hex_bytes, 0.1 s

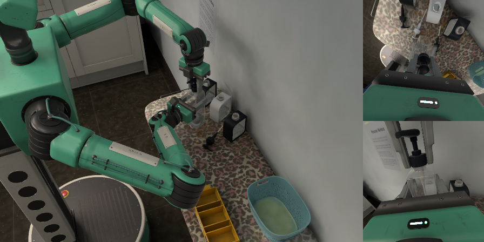R 8 965 1052, 70 0 72, 72 0 -70, 56. L -2 905 1041, 0 100 0, 75 0 -66, 31. Base. Camera 1882, -4 72 69, 100 6 0

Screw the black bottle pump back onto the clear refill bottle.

8008008008008008008C67FC805801806808AA1FFF800800800
